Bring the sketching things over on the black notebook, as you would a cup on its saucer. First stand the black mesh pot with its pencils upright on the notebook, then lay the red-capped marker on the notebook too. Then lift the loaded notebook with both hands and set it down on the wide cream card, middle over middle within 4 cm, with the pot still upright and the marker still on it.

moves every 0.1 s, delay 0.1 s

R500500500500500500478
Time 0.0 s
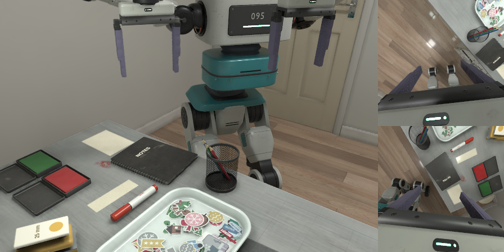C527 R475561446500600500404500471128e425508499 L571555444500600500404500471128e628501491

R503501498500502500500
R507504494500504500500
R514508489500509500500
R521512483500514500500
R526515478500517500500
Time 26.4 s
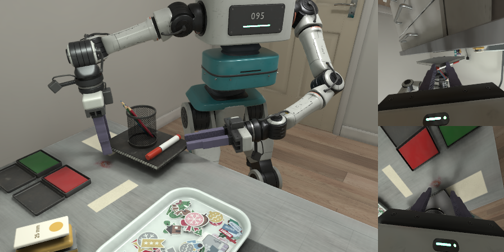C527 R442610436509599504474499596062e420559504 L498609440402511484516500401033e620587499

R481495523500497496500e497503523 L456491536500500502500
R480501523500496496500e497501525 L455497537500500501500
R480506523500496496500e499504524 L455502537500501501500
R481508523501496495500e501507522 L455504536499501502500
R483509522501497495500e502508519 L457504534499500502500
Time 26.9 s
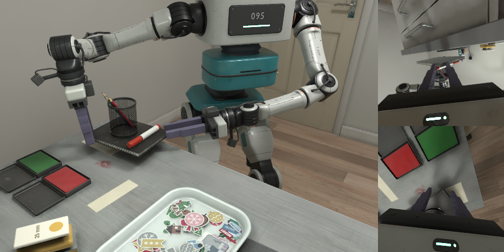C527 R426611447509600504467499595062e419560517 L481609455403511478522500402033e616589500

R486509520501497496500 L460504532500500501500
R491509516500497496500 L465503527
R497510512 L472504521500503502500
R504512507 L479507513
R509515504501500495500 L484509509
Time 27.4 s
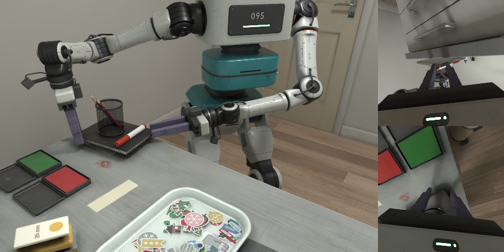C527 R415616455508600504463499593062e420564525 L470615466404511474526500404033e606595505

R511513501 L486507507
R511509501 L486503507
R512504501
L487500506500503500500
hold
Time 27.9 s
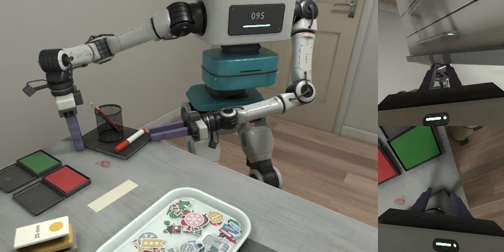C527 R415621456508600505462499593062e420565526 L470619466404509473527500404033e603600512

hold
R510501500 L490499506
R507501500 L493499507
R503500499 L497499507
R499499498500501496528 L500499507501503500528
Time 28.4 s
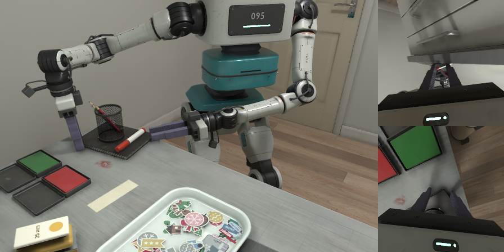C527 R415621456510599505462499592062e420564526 L470618467404510475526499403032e603600512

R493496496 L505497505
R486490494499501500500 L511493505
R482480492495501505500 L519487507
R480473491492501509500 L526482510
R482475492492500509500 L529479511
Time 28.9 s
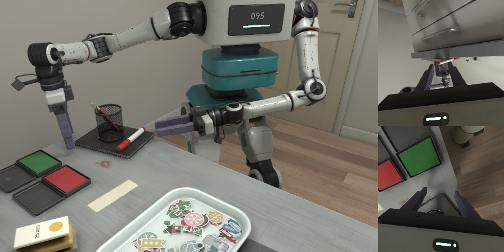C527 R409615452507600500463503593090e420563524 L476614471403510476524500403057e611597508

R487481494494500507500 L527480511
R493490497497500504500 L520484509
L513489506
L506495502
hold
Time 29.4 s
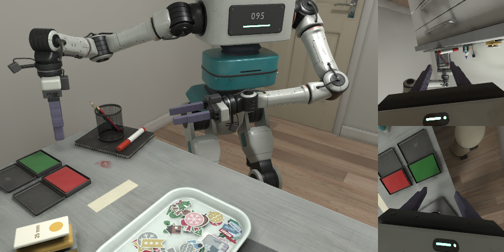C527 R404608450498600493462506592090e420563526 L487606475403510476524500403060e625589501

R500500500
hold
hold
hold
hold
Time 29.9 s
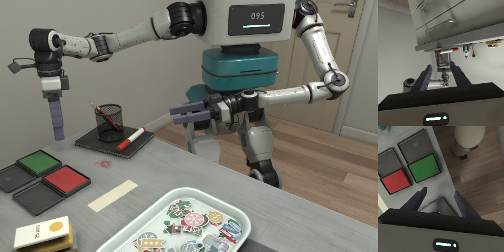C527 R404608450498600493462506592090e420563526 L487606475403510477523500403060e626589502

hold
hold
hold
hold
hold
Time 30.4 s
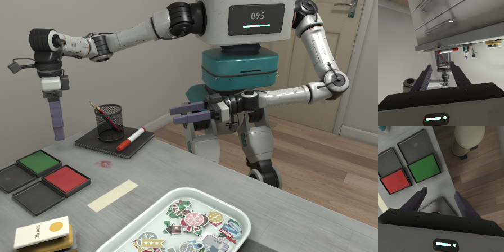C527 R404608450498600493462506592090e420563526 L487606475403510477523500403060e626589502

done
